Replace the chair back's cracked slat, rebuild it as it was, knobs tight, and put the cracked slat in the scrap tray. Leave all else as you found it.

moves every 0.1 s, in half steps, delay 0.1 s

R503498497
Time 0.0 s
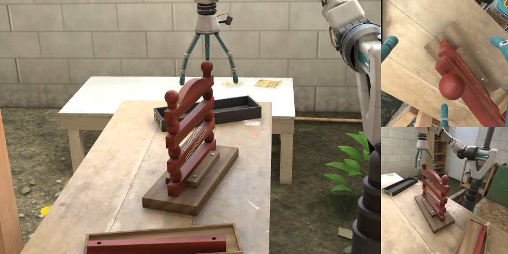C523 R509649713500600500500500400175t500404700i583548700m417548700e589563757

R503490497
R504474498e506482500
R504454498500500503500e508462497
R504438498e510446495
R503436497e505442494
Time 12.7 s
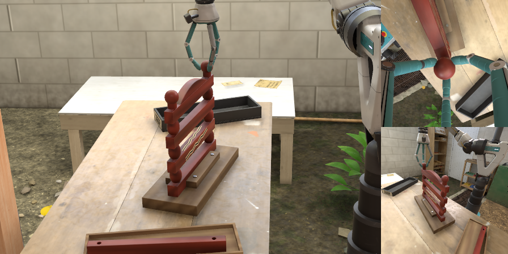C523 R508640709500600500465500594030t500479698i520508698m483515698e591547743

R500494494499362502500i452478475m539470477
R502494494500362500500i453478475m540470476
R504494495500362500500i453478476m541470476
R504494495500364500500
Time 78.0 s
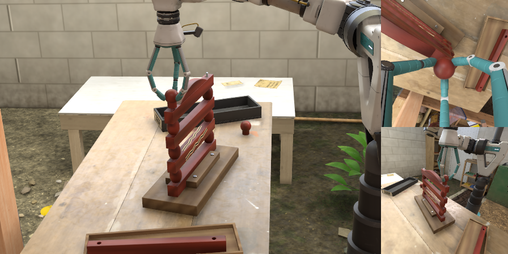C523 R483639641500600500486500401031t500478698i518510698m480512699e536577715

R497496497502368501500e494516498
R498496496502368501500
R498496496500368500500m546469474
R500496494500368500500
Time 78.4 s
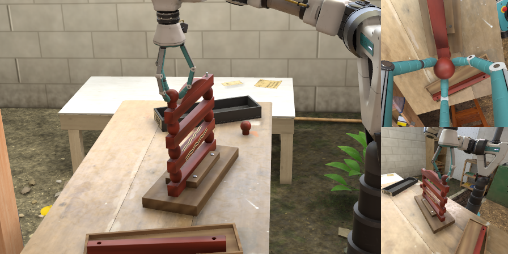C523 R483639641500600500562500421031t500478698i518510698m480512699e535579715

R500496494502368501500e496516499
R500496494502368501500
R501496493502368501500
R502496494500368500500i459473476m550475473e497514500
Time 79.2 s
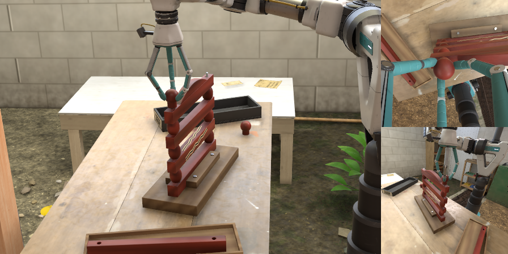C523 R482639641500600500581500559032t500478697i514516698m476506699e533585714

Rt500499500i501501500m499501500
R504496495t500499500i501500499m498501500
Rt500498500i501500499m498501500
Rt500491501i510502500m495506500
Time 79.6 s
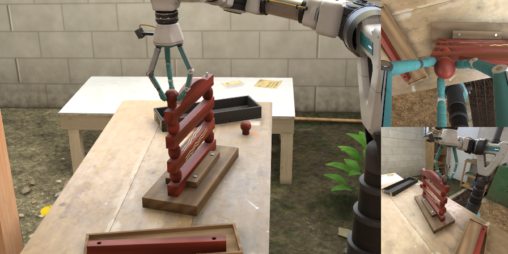C523 R482639641500600500577500564037t500476698i517518699m474507699e533586714

Rt500490501i513500500m496508500
Rt500494501i511499501m498507500
Ri504498501
R501498498499524502500m501502501
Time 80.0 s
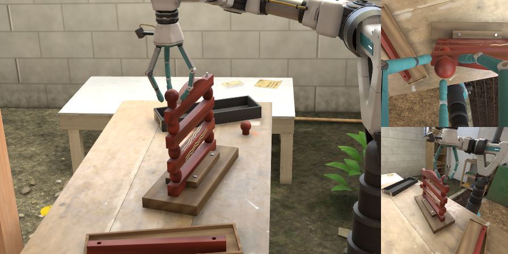C523 R483639641500600500577500564054t500467699i529518699m470515699e533586714

R501498498499566502500m501501500e506490508
R503498500500604500500
R504498498500624500500m500501500
R503498497500630500500
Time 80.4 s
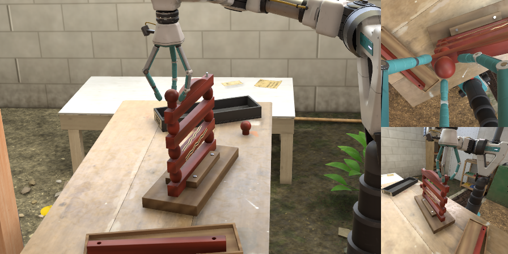C523 R483639641500600500596500527053t500467699i529517700m471516699e534584715

R501498498502630501500e503486503
R501498498500630500500
R503498497500632500500
R503498497500632500500e506484502
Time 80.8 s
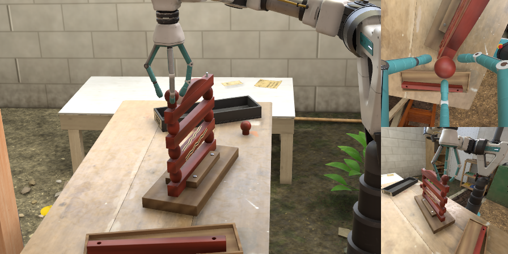C523 R482639641500600500587500450054t500467699i529517700m471517700e534582715

R501496498500632500500
R501496498500632500500
R503498497500632500500e504486501
R503498497500630500500
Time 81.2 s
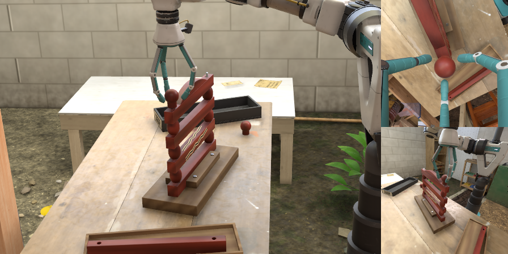C523 R482639641500600500533500406054t500467699i529517700m471517700e535579715

R503498497500630500500e507478501
R504498498500630500500
R501496498500632500500
R501496498500632500500
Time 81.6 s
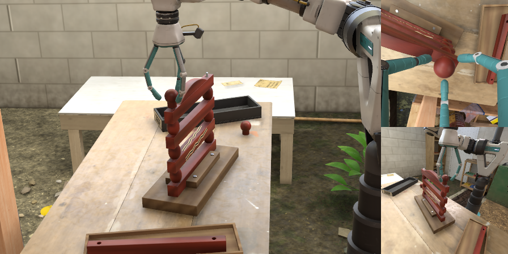C523 R482639641500600500455500410054t500467699i529517700m471517700e536575715

R503498497500632500500e507480501
R504498498500630500500
R503496497499630502500
R503498497499630502500e507482501
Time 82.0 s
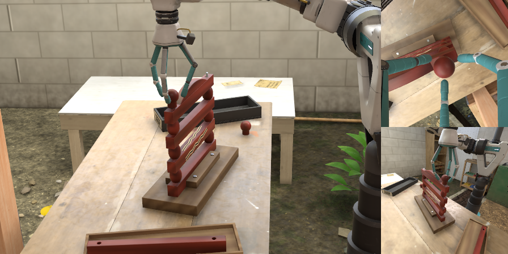C523 R483639641500600500402500480054t500467699i529517700m471517700e537572714

R503500497500632500500
R503498497500632500500
R503496497500632500500e508476497
R501496498500632500500
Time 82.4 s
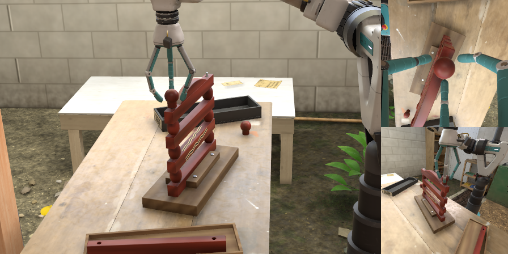C523 R483639641500600500418500557054t500467699i529517700m471517700e538568714

R503496500500630500500
R501498498502608501500t500505501i495497500m505497500
R501498498502566501500t500510501i490494500m510494500e507486501
Rt500512500i489494500m511494500
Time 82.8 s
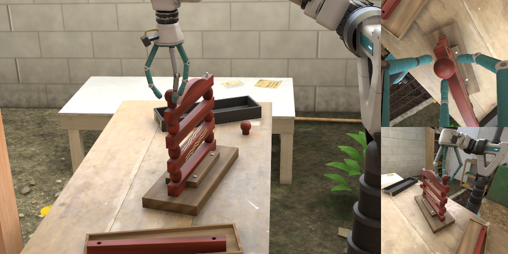C523 R482639641500600500471500596051t500468699i528516700m472516700e539564713

R503496497500508500500t500511500i490494500m510494500
Rt500510497i489494496m512493496
Rt500519493i476486490m525485489
Rt500527488i466480483m535479482
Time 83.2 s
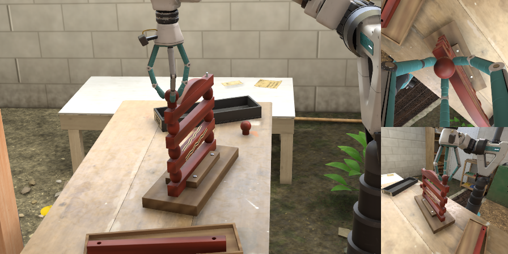C523 R482639641500600500483500599033t500477700i519512700m480512701e540562712

Ri468481484m534479483
Rt500526490
Ri468481485
Rm534480484
R503492497
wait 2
R504492498499454502500t500531488i462477480m540476479
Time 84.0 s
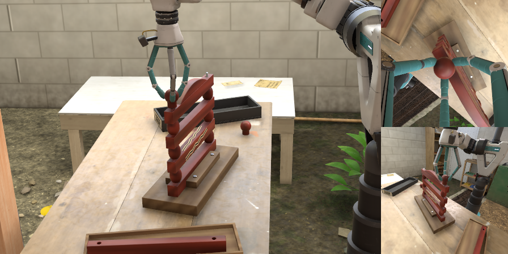C523 R482639641500600501483500599031t500478698i518511699m480511699e540562712

R504492498499410502500t500535486i457475477m545474476
R501492498500378500500t500537485i455474475m547473474e494528510
R501492498500372500500e493522505
R501492498500370500500e493522505
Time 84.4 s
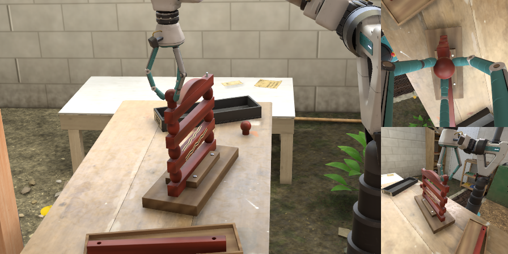C523 R482639641500600500444500583030t500478698i518511699m481511699e539565713

R501492498500368500500i456474475e494528508
R501492498500368500500e493524505
R501492498500368500500
R501492498500370500500
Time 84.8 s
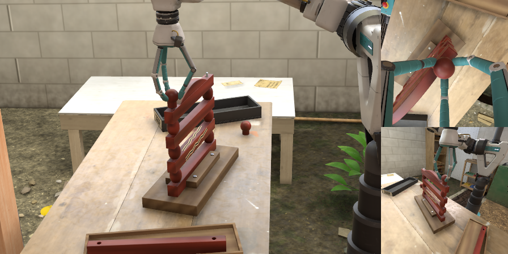C523 R483639641500600500400500507030t500478698i518511699m481511699e538569714

R501492498500368500500
R501492498500368500500e495522503
R501492498500368500500e496516502
R501492498500370500500e496516502
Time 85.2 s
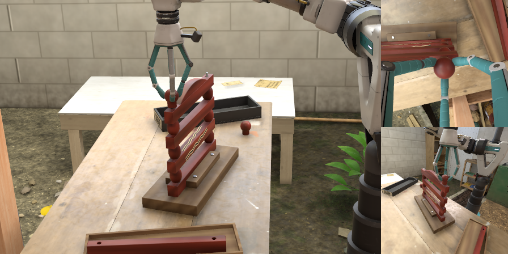C523 R483639641500600500419500441030t500478698i518511699m481511699e537574715

R501492498500370500500e496518502
R500492497502368501500e493522499
R500492497502368501500e494522500
R500492497502368501500e493516496
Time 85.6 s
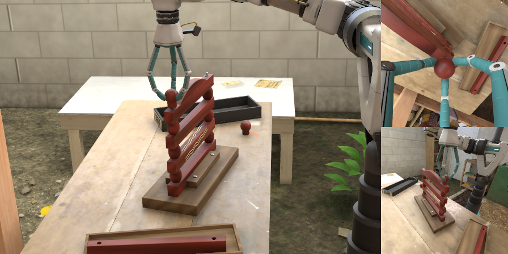C523 R483639641500600500497500400030t500479698i519511699m481512699e536577715

R500492497500368500500e496514499
R500492497500368500500t500536485i454474474m546472473
R500492497500368500500
R501492496502370501500
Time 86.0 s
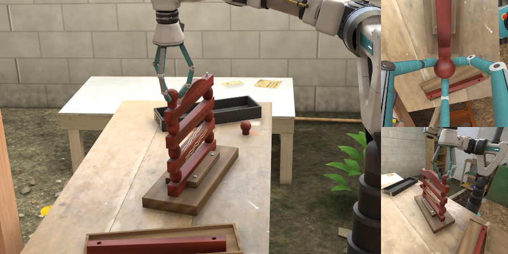C523 R483639641500600499570499428030t500479698i518511699m481512699e535580715

R501492496502370501500e496516499
R501492496502368501500e497514500
R503492497500368500500e499512502
R503492497499368502500e499512502
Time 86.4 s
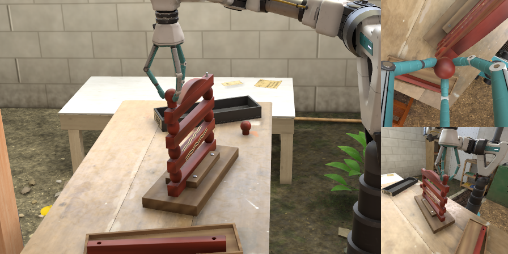C523 R482639641500600500600500490030t500479698i518511699m481512699e534583715

R503492497499376502500t500527490i465479483m537478482e499512502
R503492497500412503500t500509498i488493496m513492496
R503492497502454501500t500499500i501500500m500501500
Rt500499500i501501500m499501500
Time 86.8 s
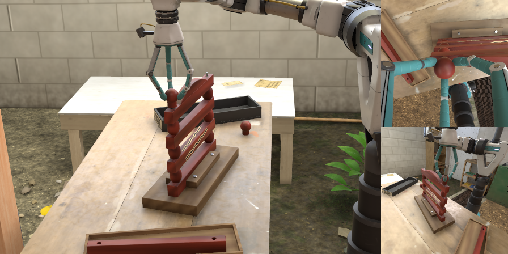C523 R482639641500600500579500562032t500478699i518512699m480512700e534585715

R503494497500496500500t500499500i501500500m499501500
Rt500498500i501500500m499501500
Rt500494500i505503500m496503500
Rt500490500i510504499m493504499
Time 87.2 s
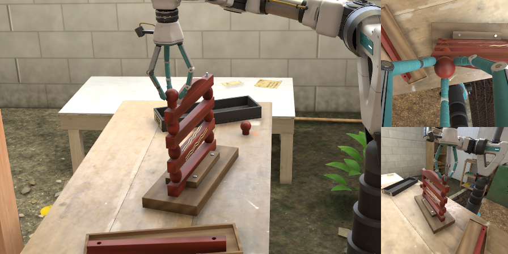C523 R482638641500600500576500565037t500476699i520513699m477513700e533585714

Rt500493501i508503500
Rm497501500
R504500498
R504502498
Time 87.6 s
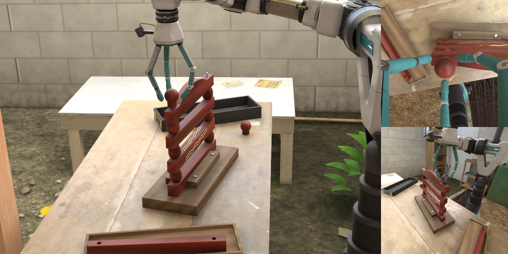C523 R482638641500600500576500565054t500467699i529517699m471517699e533585714

Ri499500500
hold
hold
R501498498500544500500
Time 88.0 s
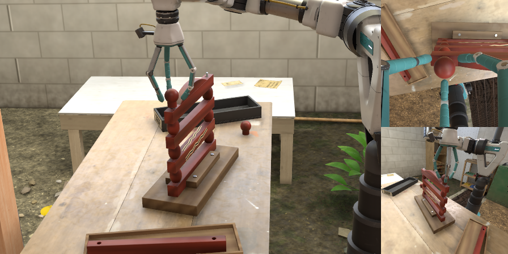C523 R483639641500600500576500565054t500467700i529517699m471517700e533586715

R501498498500590500500
R501496498500622500500e505486504
R503496497500628500500
R503496497500630500500
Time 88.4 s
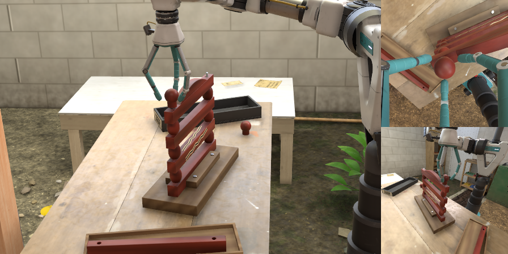C523 R482639641500600500598500518054t500467700i529517699m471517700e534585715

R503498497500632500500e504484501
R504498498500632500500
R504498498500632500500
R503498497500630500500
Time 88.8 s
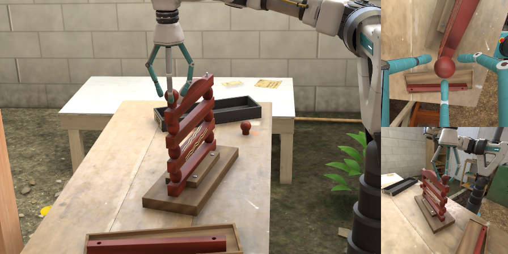C523 R483639641500600500581500442054t500467700i529517699m471517700e535581715

R501498498500630500500e504484501
R501498498500632500500
R501496498500632500500
R503496497500632500500e504480498
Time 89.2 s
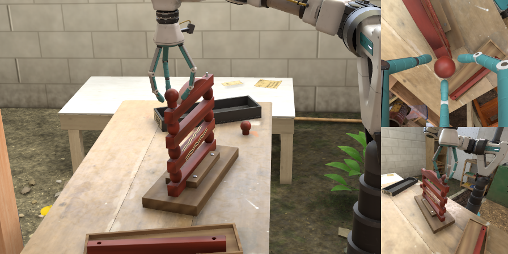C523 R483639641500600500514500401054t500467700i529517699m471517700e535579715

R503498497500632500500
R503498497500632500500
R503498497500630500500e506482500
R503498500500630500500
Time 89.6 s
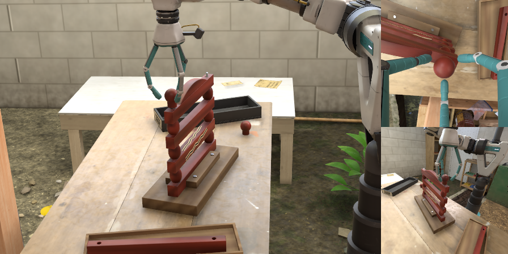C523 R483639641500600500438500421054t500467700i529517699m471517700e536575715

R501496498500630500500
R503496497500632500500e509480502
R503496497500632500500
R503498497500632500500
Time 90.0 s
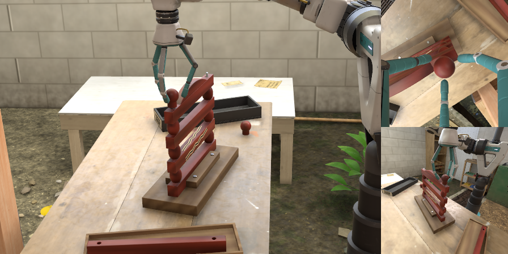C523 R482638641500600500401500490054t500467700i529517699m471517700e537572714

R503498497500632500500e508478499
R501498498500632500500
R501496498500630500500
R503498497500630500500
